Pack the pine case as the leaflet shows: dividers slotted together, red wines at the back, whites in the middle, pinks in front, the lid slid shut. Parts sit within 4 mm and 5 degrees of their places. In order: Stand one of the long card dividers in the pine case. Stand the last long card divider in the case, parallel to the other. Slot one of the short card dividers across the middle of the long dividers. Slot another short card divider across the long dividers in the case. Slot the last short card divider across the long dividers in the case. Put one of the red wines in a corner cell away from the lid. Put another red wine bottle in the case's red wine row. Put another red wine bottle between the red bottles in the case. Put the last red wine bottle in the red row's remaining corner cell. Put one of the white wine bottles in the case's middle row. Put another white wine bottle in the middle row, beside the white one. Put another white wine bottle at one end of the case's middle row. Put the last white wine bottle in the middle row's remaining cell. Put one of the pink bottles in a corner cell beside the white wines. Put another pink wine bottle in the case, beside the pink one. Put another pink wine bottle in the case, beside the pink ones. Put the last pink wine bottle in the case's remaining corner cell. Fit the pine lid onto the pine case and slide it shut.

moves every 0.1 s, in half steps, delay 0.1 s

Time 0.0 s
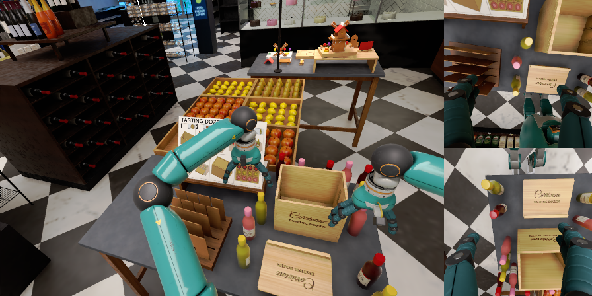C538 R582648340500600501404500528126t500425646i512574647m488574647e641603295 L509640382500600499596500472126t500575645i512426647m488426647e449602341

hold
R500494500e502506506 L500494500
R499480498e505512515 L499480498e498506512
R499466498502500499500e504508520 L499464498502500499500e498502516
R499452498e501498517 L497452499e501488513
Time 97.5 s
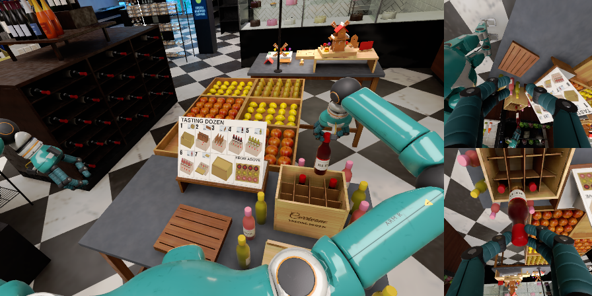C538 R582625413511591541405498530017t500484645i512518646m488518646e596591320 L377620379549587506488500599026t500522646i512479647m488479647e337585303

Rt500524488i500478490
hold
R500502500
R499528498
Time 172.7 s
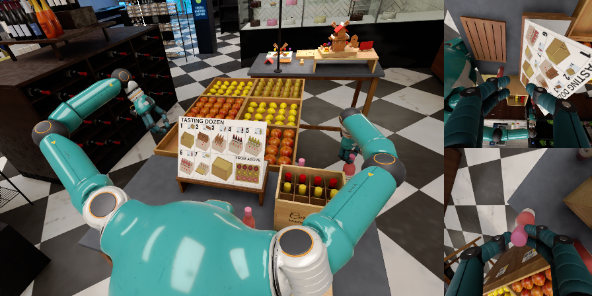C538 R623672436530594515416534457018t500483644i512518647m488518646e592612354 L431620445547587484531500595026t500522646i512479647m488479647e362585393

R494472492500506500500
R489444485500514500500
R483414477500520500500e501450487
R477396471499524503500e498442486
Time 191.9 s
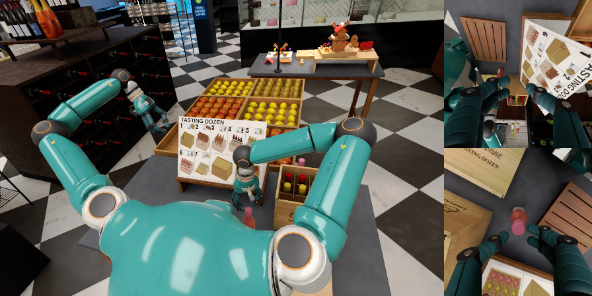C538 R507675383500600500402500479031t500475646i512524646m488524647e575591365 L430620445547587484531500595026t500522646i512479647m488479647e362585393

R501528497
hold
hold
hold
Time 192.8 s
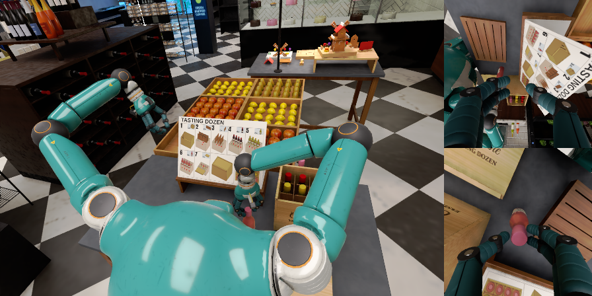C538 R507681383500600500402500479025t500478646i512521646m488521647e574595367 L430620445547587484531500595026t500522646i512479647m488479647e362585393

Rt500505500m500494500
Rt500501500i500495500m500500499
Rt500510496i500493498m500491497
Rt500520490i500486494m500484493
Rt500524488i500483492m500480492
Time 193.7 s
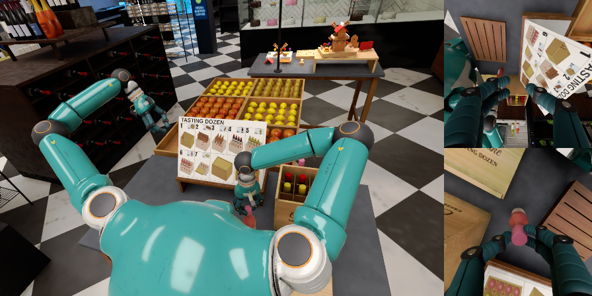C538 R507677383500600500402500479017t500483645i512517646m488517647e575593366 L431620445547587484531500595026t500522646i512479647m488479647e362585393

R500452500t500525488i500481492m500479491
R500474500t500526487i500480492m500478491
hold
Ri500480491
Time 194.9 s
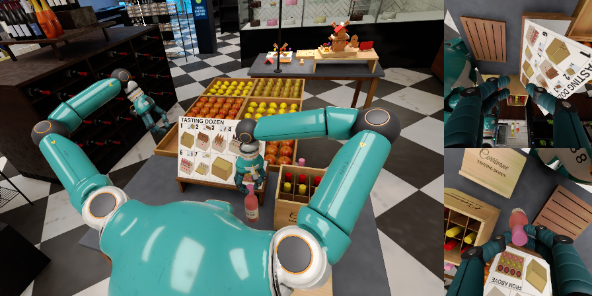C538 R511644384500600500401500483016t500483645i512517646m488517647e579576353 L431620445547587484531500595026t500522646i512479647m488479647e362585393

R542392506500512500500e517466449
R564408507498518501500e523478447
R585430509498524501500e534492442
R603458512498530501500e541508443
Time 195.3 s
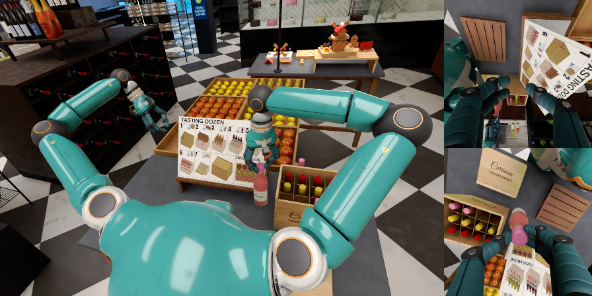C538 R522626385499600500400499493016t500483645i512517646m488517647e583571344 L430620445547587484531500595026t500522646i512479647m488479647e362585393

R612482513500532500500e542514441
R610496511500532500500
R598498510500528500500
R580500509499524498500
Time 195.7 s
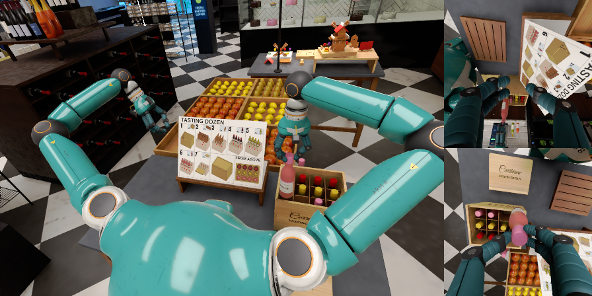C538 R545622388498600500402498517016t500483645i512517646m488517647e592574331 L431620445547587484531500595026t500522646i512479647m488479647e362585393

R562500508501518497500
R542498506500512500500
R525498502500508500500
R512498502
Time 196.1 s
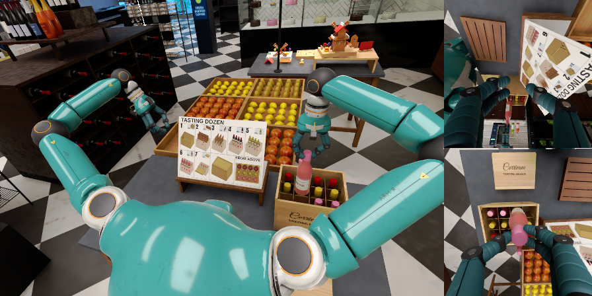C538 R558622389498600500404498529016t500483645i512517646m488517647e596578326 L431620445547587484531500595026t500522646i512479647m488479647e362585393

R505498502
R503500501500502500500
R502504499
R500506500
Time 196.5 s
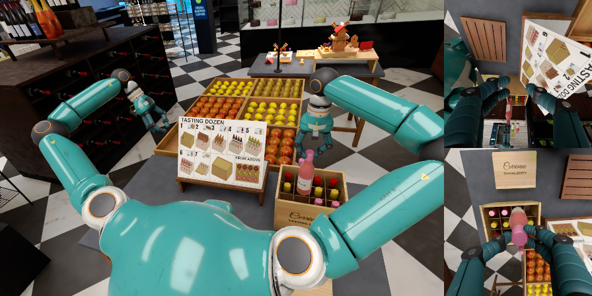C538 R559623390498600500405498531016t500483645i512517646m488517647e596578325 L430620445547587484531500595026t500522646i512479647m488479647e362585393

R500506500
R497504499
R499502498
R500502500
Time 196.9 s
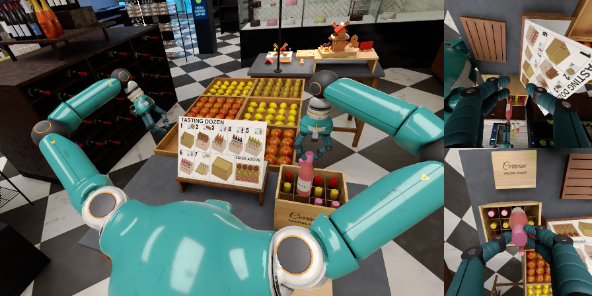C538 R559624390498600500405498531016t500483645i512517646m488517647e596579325 L431620445547587484531500595026t500522646i512479647m488479647e362585393

hold
hold
hold
R497526499504500498500
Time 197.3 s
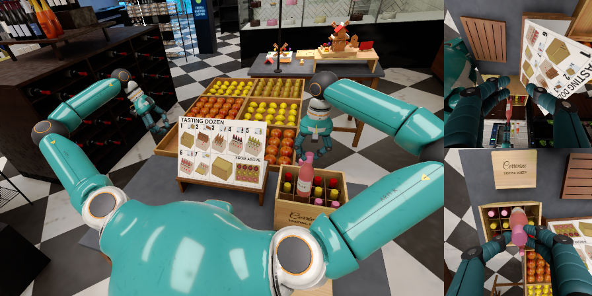C538 R559625390498600500405498531016t500483645i512517646m488517647e596579325 L431620445547587484531500595026t500522646i512479647m488479647e362585393

R497558499506498498500
R499586498e512520493
R500598500502500499500
R500604500
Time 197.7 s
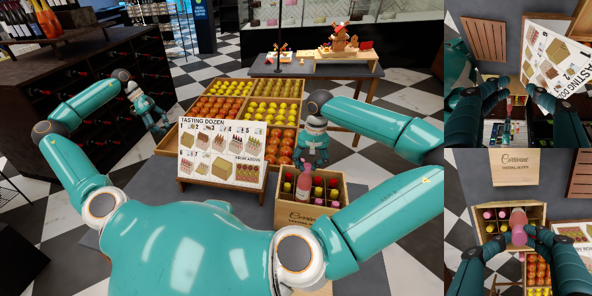C538 R559642390499600503405498530016t500483645i512517646m488517647e599583325 L431620445547587484531500595026t500522646i512479647m488479647e362585393

R500608500
R500606500
R500602500e507530517
R499586498e505524515
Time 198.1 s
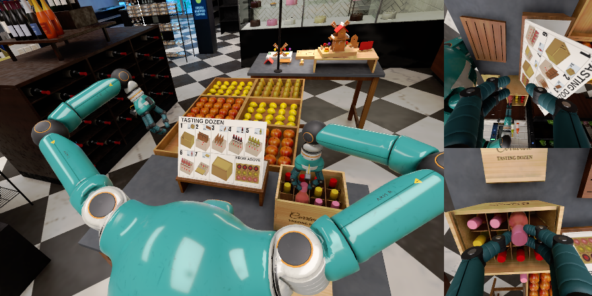C538 R559666390499600503405498530016t500483645i512517646m488517647e601591328 L431620445547587484531500595026t500522646i512479647m488479647e362585393

R499568498e504524514
R500546500e501518508
R500532500
R500516500
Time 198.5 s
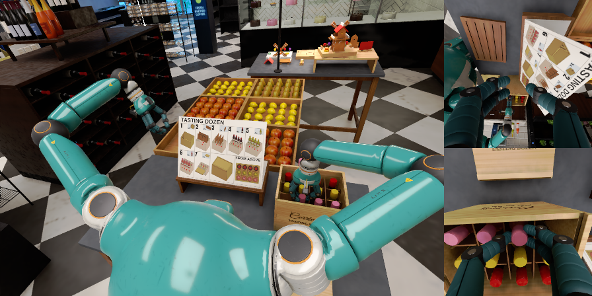C538 R559677390499600503405498530016t500483645i512517646m488517647e601595330 L431619445547587484531500595026t500522646i512479647m488479647e362585393

hold
hold
hold
R498498501
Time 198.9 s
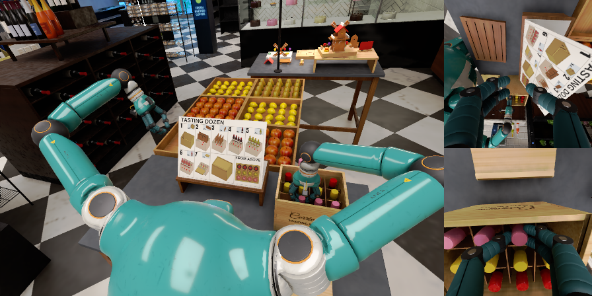C538 R559679390499600503405498530016t500483645i512517646m488517647e601596331 L431620445547587484531500595026t500522646i512479647m488479647e362585393

hold
R499500503
hold
hold
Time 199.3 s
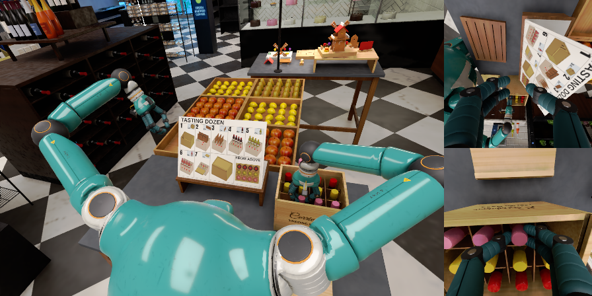C538 R559679390499600503405498530016t500483645i512517646m488517647e601596331 L431620445547587484531500595026t500522646i512479647m488479647e362585393

R499498498
hold
hold
R500500500t500519492i500484494m500483494
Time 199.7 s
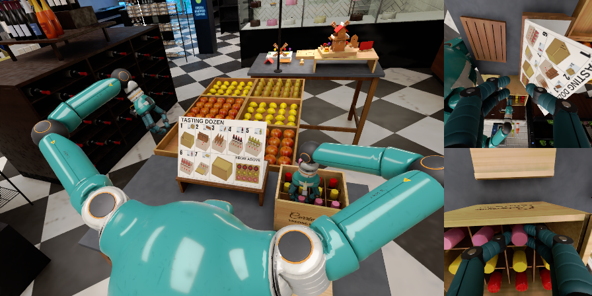C538 R558679390499600503405498530016t500483645i512517646m488517647e601596331 L431620445547587484531500595026t500522646i512479647m488479647e362585393

Rt500507498i500494498m500494498
Rt500499500i500501500m500501500
Rt500498500i500502500m500502500
Rt500498500i500503500m500503500
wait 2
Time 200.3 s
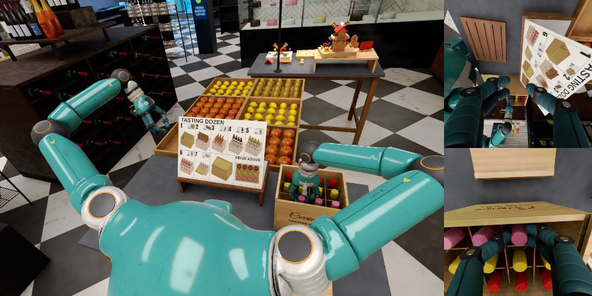C538 R558679390499600503405498530023t500480645i512520646m488520647e601596331 L430620445547587484531500595026t500522646i512479647m488479647e362585393

hold
R500496500
R500470500i500499500
R501442502
R502426514499498498500
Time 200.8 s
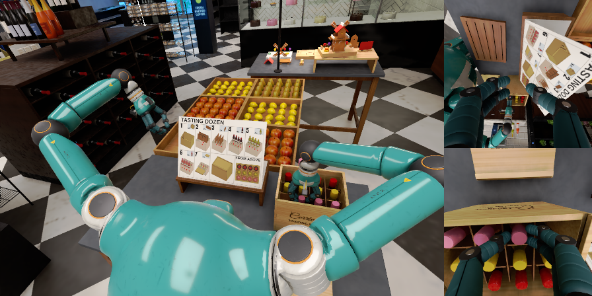C538 R559675390499600503405498530024t500480645i512520646m488521647e601594330 L431620445547587484531500595026t500522646i512479647m488479647e362585393

R507424532498496494500t500499500i500501500
R513444566495492489500e471476554
R518468597493488483500e457486586
R522486612493486479500t500499500e446500602
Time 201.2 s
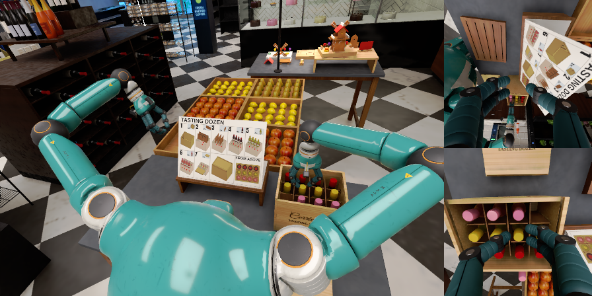C538 R561661400505600501403504526024t500479645i512520646m488521647e595590340 L431620444547587484531500595026t500522646i512479647m488479647e362585393

R525492618494484476500e436508599
R524504616494484476500e429516598
R522512612495484478500e424524592
R523532603498486479500e425538585
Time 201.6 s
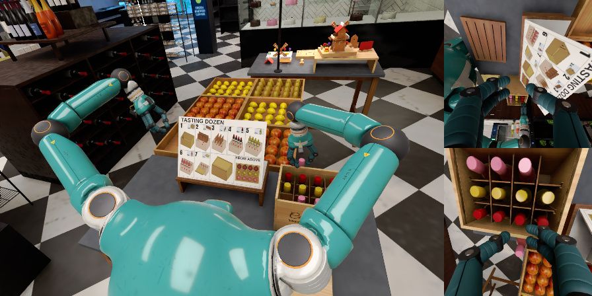C538 R566660426521598497403521514025t500478645i512521646m488521647e580593362 L430620445547587484531500595026t500522646i512479647m488479647e362585393

R521544593498488481500e428546570
R516552572500490485500e439548555
R512550547502492488500
R508528525
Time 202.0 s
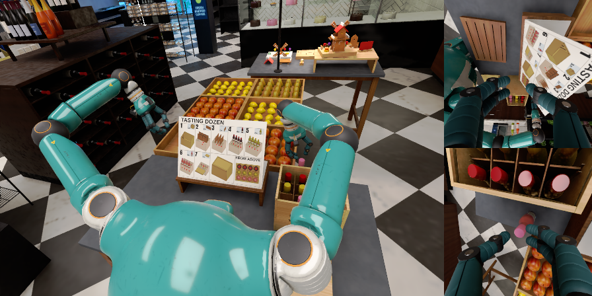C538 R570668443531595497405532506025t500478645i512521646m488521647e568601373 L430620445547587484531501595026t500522646i512479647m488479647e362585393

hold
hold
hold
R512518502t500496500i500504500m500504500
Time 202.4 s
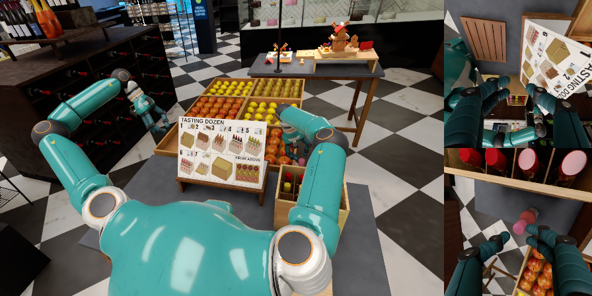C538 R571672446534594498406534504025t500478645i512521646m488521647e566604375 L431620445547587484531500595026t500522646i512479647m488479647e362585393

R523536503t500495500i500505500m500505500
R518546501
R504542500
R498528501
